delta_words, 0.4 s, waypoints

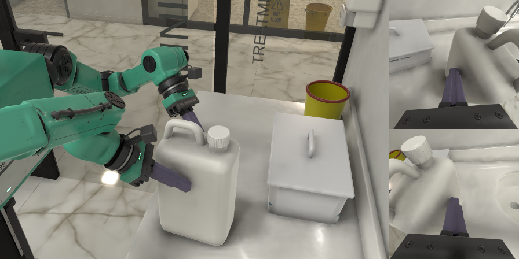R -20 551 550, 74 66 13, -6 27 -96, 0. L 25 551 680, 49 66 -58, -57 -27 -78, 0. Camera 760, 0 60 80, 100 0 0

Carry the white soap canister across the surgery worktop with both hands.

R away 8 tipaway 1 ccw 1 tipright 1 open 1 L left 7 down 1 near 7 tipnear 1 cw 1 open 1
